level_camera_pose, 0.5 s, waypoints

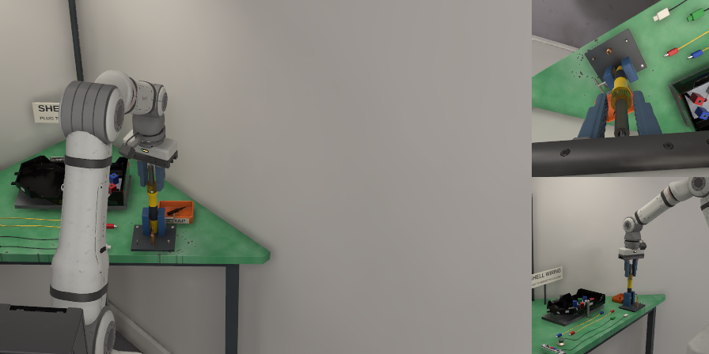R -215 1253 1565, 0 100 0, -93 0 38, 29. Camera 1409, 2 62 79, 100 -3 0
R446813641500600500407500538029

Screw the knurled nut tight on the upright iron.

R446813641500600500414500552000
